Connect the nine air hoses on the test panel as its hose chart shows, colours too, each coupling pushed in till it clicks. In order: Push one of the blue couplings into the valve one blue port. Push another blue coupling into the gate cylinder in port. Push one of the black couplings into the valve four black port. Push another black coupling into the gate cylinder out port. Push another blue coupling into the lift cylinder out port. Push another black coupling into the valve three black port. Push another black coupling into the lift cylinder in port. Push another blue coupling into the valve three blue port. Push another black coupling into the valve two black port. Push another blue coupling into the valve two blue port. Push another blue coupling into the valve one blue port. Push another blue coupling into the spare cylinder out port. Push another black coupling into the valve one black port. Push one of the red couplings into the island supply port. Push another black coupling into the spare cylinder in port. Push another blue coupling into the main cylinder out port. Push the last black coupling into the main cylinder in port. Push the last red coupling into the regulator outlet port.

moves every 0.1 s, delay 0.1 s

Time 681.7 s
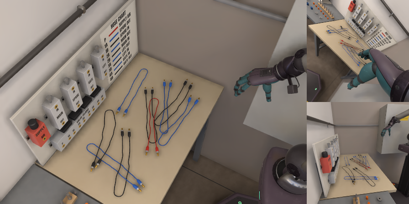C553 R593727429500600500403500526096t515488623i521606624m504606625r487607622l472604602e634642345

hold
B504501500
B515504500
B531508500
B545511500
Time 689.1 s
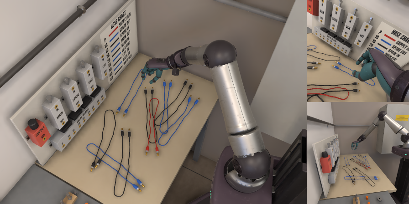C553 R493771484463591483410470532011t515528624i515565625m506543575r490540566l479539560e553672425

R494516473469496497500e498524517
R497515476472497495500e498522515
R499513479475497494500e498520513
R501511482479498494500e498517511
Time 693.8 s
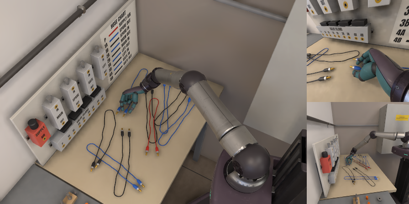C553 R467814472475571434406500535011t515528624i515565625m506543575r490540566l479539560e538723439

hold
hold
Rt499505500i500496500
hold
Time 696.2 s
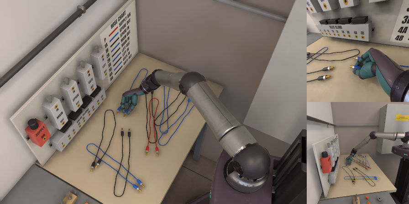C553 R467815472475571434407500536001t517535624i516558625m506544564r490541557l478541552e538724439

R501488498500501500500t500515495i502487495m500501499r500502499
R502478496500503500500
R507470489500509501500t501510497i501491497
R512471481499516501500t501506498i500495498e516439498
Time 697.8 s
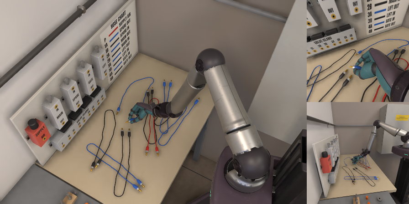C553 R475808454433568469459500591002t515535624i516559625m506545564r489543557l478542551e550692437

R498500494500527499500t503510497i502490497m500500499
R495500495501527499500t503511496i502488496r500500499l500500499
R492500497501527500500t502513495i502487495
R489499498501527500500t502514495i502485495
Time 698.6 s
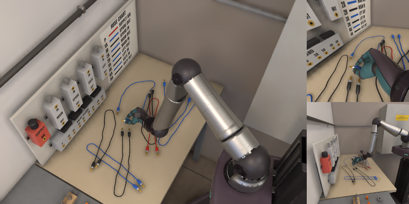C553 R469807454428568509513500599000t517536624i516559625m507545563r490543556l478541551e529690423

R461486519499526496500e470501469
R455484524498525495500e473505473
R450484527498522495500e477511480
R450486527497517496500
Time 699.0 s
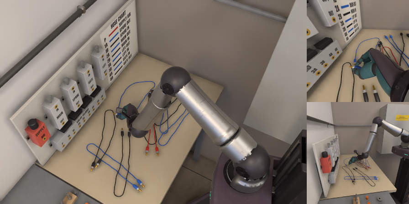C553 R458804461436571528539499592000t517536624i516559625m507545563r490543556l478541551e520690414

R458490523498511497500
R468494519t501511496i501488495
R481497512499503499500t501507498i501493497
R490498506t501505499i501494498
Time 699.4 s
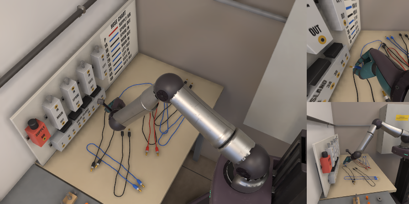C553 R445802468442574534550500587001t517536624i516559625m507545563r490543556l478541551e515695411

Rm500500501r500500501l500500501
hold
Rl501500501
hold
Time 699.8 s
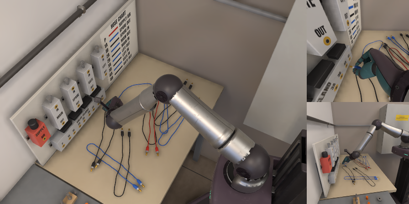C553 R444801469442575534551500586002t517536624i516559625m507545563r490542557l478541552e514696411

hold
hold
R501499500
R501499501
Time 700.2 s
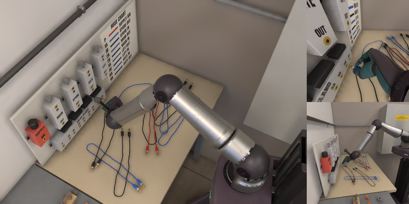C553 R444801469442574534551500586002t517536624i516559625m507545563r490542557l478541552e514697411

hold
hold
hold
hold
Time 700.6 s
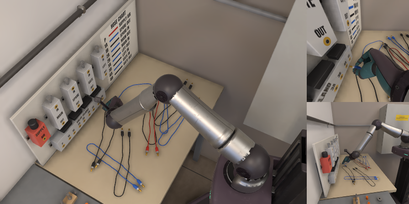C553 R444801470442574534551500586002t517536624i516559625m507545563r490542557l478541552e514697411

hold
hold
hold
hold
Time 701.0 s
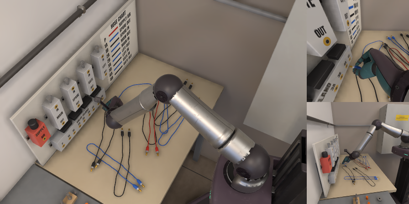C553 R444801470442574534551500586002t517536624i516559625m507545563r490542557l478541552e514697411

hold
hold
hold
hold
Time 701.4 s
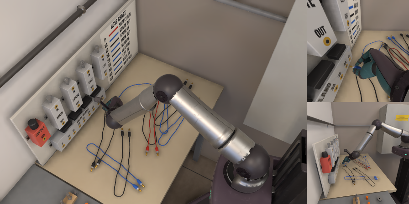C553 R444801470442574534551500586002t517536624i516559625m507545563r490542557l478541552e514697411

R497499501500501499500t500506498i501493498m500500501
R493499502499501499500
R491499503499501498500
R492498504
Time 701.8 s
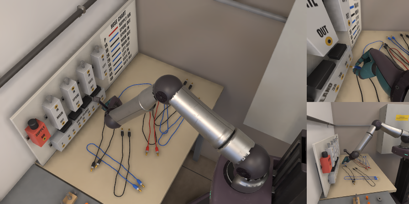C553 R442801470443575534551500586001t517536624i516559625m507545564r490542557l478541552e514697411

hold
hold
hold
hold
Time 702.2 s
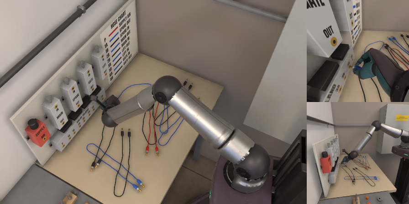C553 R441801471444576534552500586001t516536624i516559625m507545564r490542557l478541552e514699412

hold
hold
hold
hold
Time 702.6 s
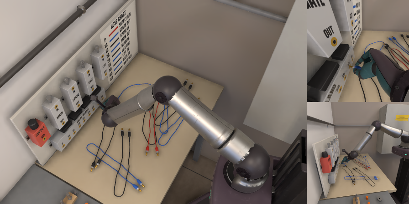C553 R441801471444576534552500586001t516536624i516559625m507545564r490542557l478541552e514699412

hold
R499500501t500507498i501492497
R498500502i501491497m500500499
R497500502500501500500r500501499l500500499
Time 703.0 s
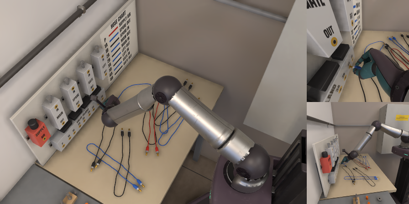C553 R440801471444576534552500586001t516536624i516559625m507545564r490542557l478541552e514699412

R497500501500502500500t501507498
R498499500500503500500t500504498i501497499
R499499499500503500500t499504498i500497499
R500499499500503500500t498499502i499502503m500499511r500497510l501498509
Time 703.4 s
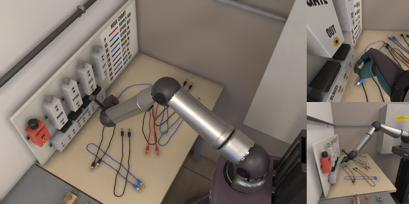C553 R439801472445576535553500585000t516541622i517553623m507545563r490543556l478541551e513700412

Rt499498502i499502502
R500500499500502501500t500500501i500499501
R501499500t500504501i500496500l500500502
Rt501505498i501494498r500500499
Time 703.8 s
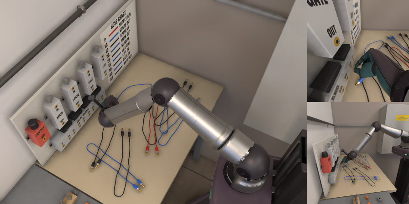C553 R439801471446576536555500583000t515540624i516554626m507543574r490540566l479539560e513701411

Rt501513496i502486495m500500497r500500497l500500497
R501499500t502517493i503482493l501500497
Rt501509497i502491497m500500497r500500498
Rt501505498i501494498r500500499
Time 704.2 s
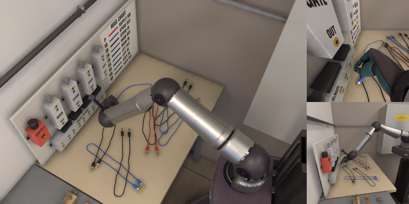C553 R439801471446576536556500583000t515542624i518551626m507544571r490540563l479539557e513701411

Rt500497499i498502499m500500501r500500501l500500501
R501499499t500490500i498510500m500500503r500500502l500500502
Rt500489500i498513500
Rr500500502l500500502
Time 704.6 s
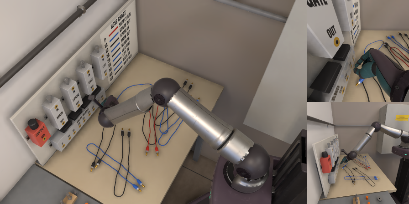C553 R439801471446576536556500583000t515536624i517557625m507543573r490540564l479539558e513701411

Ri499505500l500500501
Rt500499500
hold
hold
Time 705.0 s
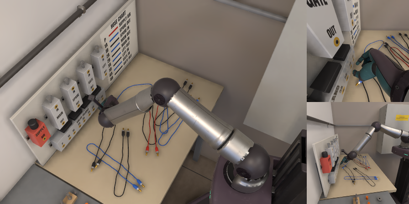C553 R439801471446576536556500583009t515530624i515564625m507544574r490540566l479539560e513701411

hold
hold
hold
R503501499501501504500t500501500
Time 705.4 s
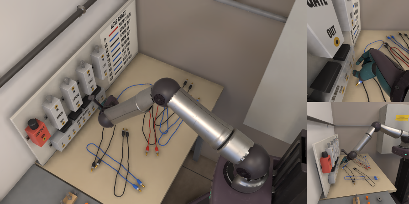C553 R439801471446576536556500583009t515530624i515564625m507544574r490540566l479539560e513701411

R506502497502502511500
R509504496503502517500
R511505494504503521500
R512506494504503522500
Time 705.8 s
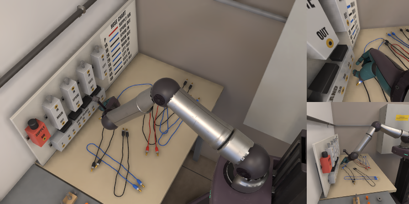C553 R440802471438568539557505582009t515530624i515564625m507544574r490540566l479539560e512700411

R512506493504503523500
R511506494504503523500
R509505495504503523500
R506504496504503519500
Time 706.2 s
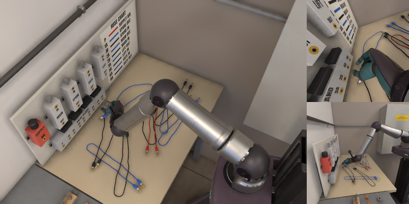C553 R443803469426550544557515581009t515530624i515564625m507544574r490540566l479539560e512701410

hold
hold
R501500499500500503500
hold
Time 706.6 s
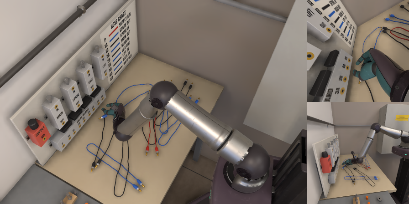C553 R444804469421539547557520580009t515530624i515564625m507544574r490540566l479539560e511704411

R501499500
hold
hold
hold
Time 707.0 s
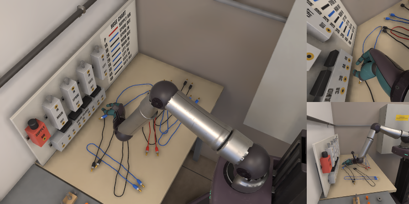C553 R444804469420538546556521580009t515530624i515564625m507544574r490540566l479539560e511704411

hold
hold
hold
hold
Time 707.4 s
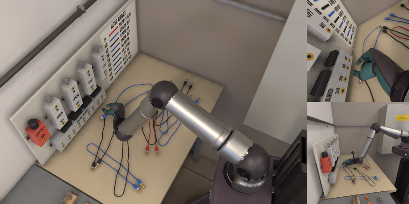C553 R444804469420538546556521580009t515530624i515564625m507544574r490540566l479539560e511704411

hold
hold
R510496495t500497500i500503500
R519492490
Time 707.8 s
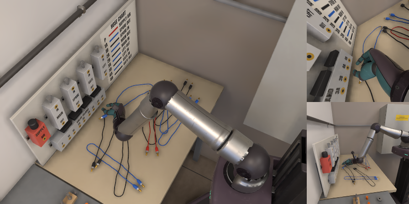C553 R444804469420538546556521580009t515530624i515564625m507544574r490540566l479539560e511704411

R533485482
R542478476
R546474474
R544473475
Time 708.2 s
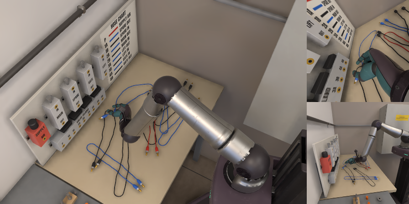C553 R453799464420539546556521580013t515528624i515567625m507544574r490540566l479539560e513698410

R536476480
R527480485
R517487491
hold
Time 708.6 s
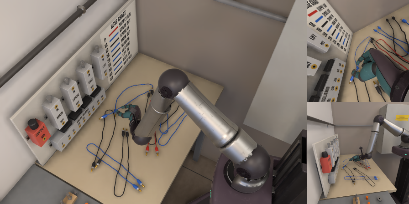C553 R464792458420539546556521580013t515528624i515567625m507544574r490540566l479539560e518687409

R504497498
hold
hold
hold
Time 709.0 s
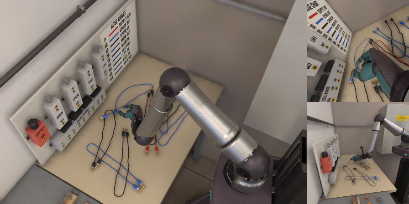C553 R465791457420538546556521580013t515528624i515567625m507544574r490540566l479539560e519685408

hold
hold
hold
hold
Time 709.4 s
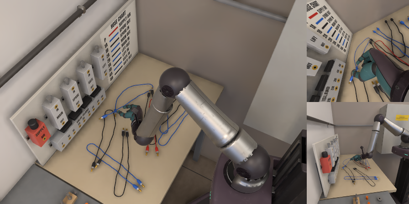C553 R465791457420538546556521580013t515528624i515567625m507544574r490540566l479539560e519685408

hold
hold
hold
hold
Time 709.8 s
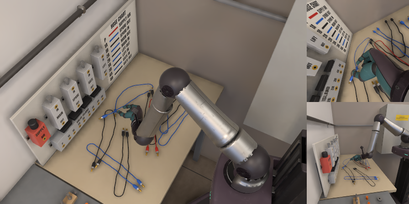C553 R465791457420538546556521580013t515528624i515567625m507544574r490540566l479539560e519685408

hold
hold
hold
hold
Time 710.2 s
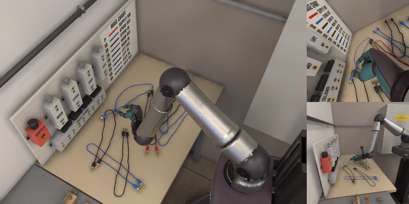C553 R465791457420538546556521580013t515528624i515567625m507544574r490540566l479539560e519685408

hold
hold
hold
hold
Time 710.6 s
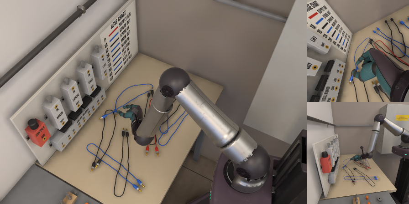C553 R465791457420538546556521580013t515528624i515567625m507544574r490540566l479539560e519685408

hold
hold
hold
hold
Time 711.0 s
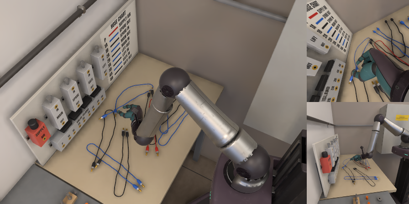C553 R465791457420538546556521580013t515528624i515567625m507544574r490540566l479539560e519685408

hold
hold
hold
hold
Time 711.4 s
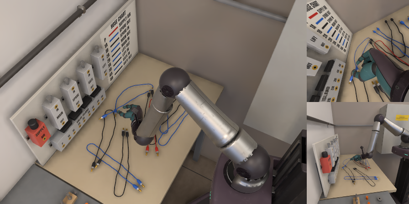C553 R465791457420538546556521580013t515528624i515567625m507544574r490540566l479539560e519685408

hold
hold
hold
hold
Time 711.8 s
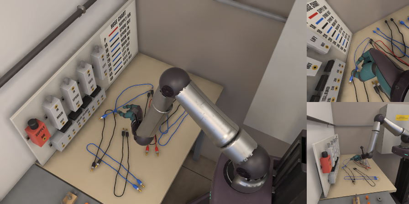C553 R465791457420538546556521580013t515528624i515567625m507544574r490540566l479539560e519685408

hold
hold
hold
hold
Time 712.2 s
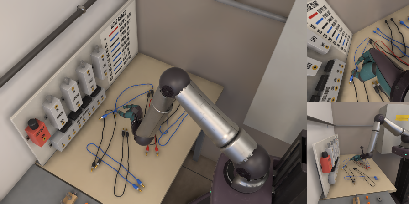C553 R465791457420538546556521580013t515528624i515567625m507544574r490540566l479539560e519685408

hold
hold
hold
hold
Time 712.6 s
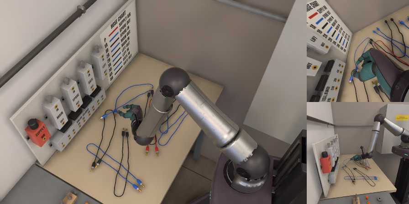C553 R465791457420538546556521580013t515528624i515567625m507544574r490540566l479539560e519685408

hold
hold
hold
hold
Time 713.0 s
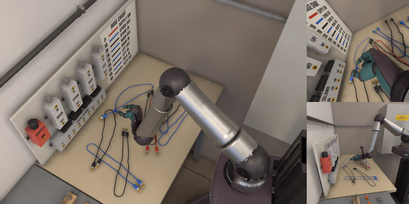C553 R465791457420538546556521580013t515528624i515567625m507544574r490540566l479539560e519685408

hold
hold
hold
hold
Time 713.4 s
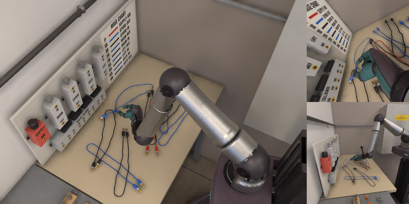C553 R465791457420538546556521580013t515528624i515567625m507544574r490540566l479539560e519685408

hold
hold
hold
hold
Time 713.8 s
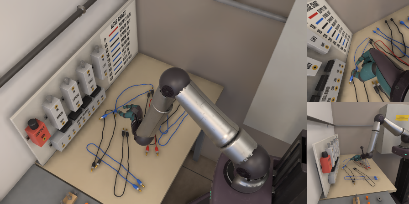C553 R465791457420538546556521580013t515528624i515567625m507544574r490540566l479539560e519685408

hold
hold
hold
hold
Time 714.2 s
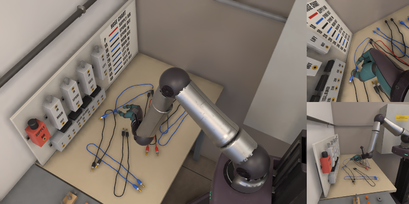C553 R465791457420538546556521580013t515528624i515567625m507544574r490540566l479539560e519685408

hold
hold
hold
hold
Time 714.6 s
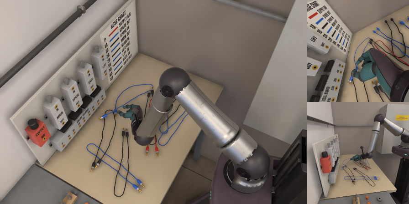C553 R465791457420538546556521580013t515528624i515567625m507544574r490540566l479539560e519685408

hold
hold
hold
hold
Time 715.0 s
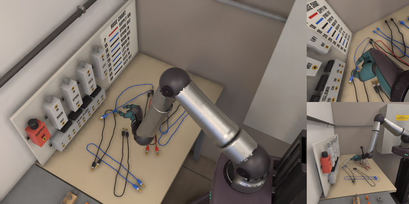C553 R465791457420538546556521580013t515528624i515567625m507544574r490540566l479539560e519685408

hold
hold
hold
hold
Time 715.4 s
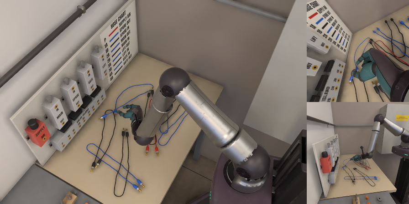C553 R465791457420538546556521580013t515528624i515567625m507544574r490540566l479539560e519685408

hold
hold
hold
hold
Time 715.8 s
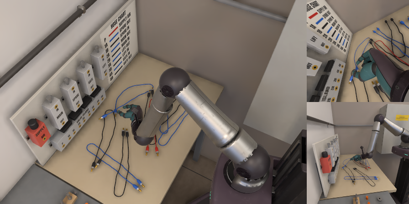C553 R465791457420538546556521580013t515528624i515567625m507544574r490540566l479539560e519685408

hold
hold
hold
hold
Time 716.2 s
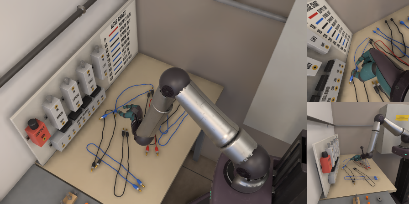C553 R465791457420538546556521580013t515528624i515567625m507544574r490540566l479539560e519685408

hold
hold
hold
hold
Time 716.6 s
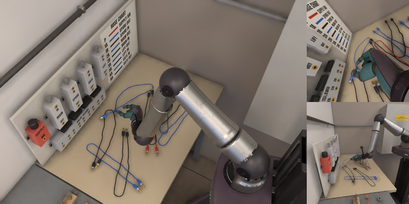C553 R465791457420538546556521580013t515528624i515567625m507544574r490540566l479539560e519685408

hold
hold
hold
hold
hold
